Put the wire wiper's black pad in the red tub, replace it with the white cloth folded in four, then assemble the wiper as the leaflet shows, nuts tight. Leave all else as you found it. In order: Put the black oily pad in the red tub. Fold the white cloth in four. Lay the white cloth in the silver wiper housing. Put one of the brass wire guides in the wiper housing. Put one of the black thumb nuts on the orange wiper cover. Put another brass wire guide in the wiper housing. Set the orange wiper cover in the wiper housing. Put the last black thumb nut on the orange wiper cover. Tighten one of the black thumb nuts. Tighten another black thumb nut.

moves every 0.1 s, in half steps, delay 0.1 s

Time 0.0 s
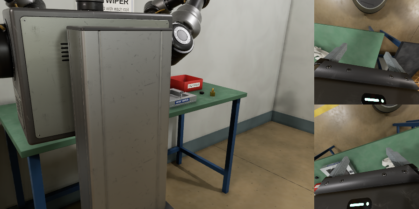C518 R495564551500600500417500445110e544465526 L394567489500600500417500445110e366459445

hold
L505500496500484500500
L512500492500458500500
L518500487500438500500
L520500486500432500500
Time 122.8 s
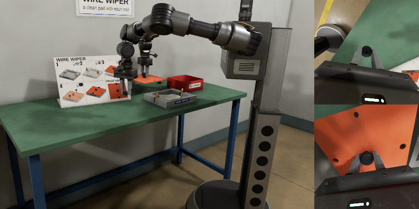C518 R481592701500600500570500428035e538503714 L463588564500600500408500539027e506498524

R589474426498448501500e531468534
R594486421499446498500e521476521
R595488421499446498500e514478511
R594490423499446498500e508484503
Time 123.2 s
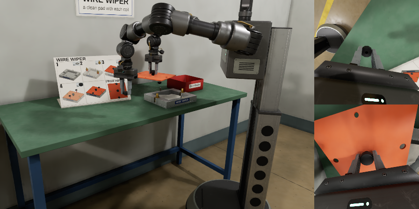C518 R497587688500600500590501456035e544497721 L463588564500600500408500539027e506498524

R594492421500446500500e504484498
R594496423500442500500e495488489
R594498423499438498500e489488481
R595498425499434498500e482490471
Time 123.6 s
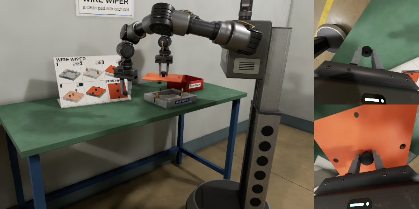C518 R515586674499600501600501490035e545494721 L463589564500600500408500539027e506498524

R597502424499432498500e474490459
R597504424500430500500e466494450
R596508427499434498500e460498437
R584512435499442498500e458508433
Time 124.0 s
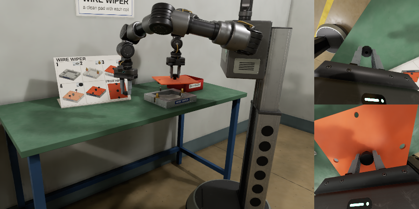C518 R532587660499600501594500534035e540493714 L463589564500600500408500539027e506498524

R570520448499452498500e461516434
R547524463499472498500e469522448
R527526478e479522468
R512516492500498500500e489514485
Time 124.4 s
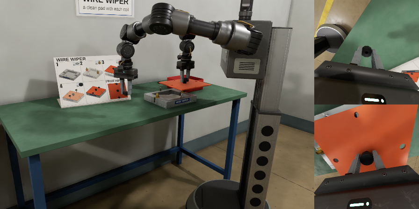C518 R546591649500600500578500562035e532495702 L463589564500600500408500539027e506498524

Re497504493
hold
hold
hold
